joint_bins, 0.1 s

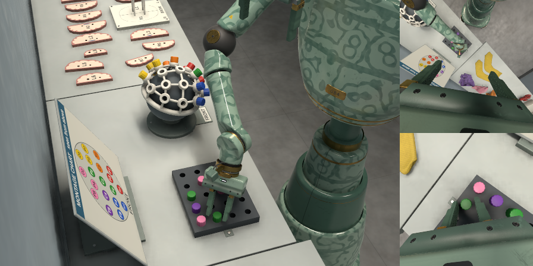R joints 48 20 -92 67 40 -46 -112, 499 -95 847, 46 17 -87, 34 -94 -1, 37. L joints 130 -6 -102 63 -88 116 -152, 405 -74 1413, 0 0 -100, 0 100 0, 110. Torso joints 510. Base. Camera 1180 427 1959, -55 -48 -69, -67 74 2

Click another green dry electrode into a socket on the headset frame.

128 128 128 128 128 128 128 29 128 128 128 128 128 128 128 255 128 128 128 128
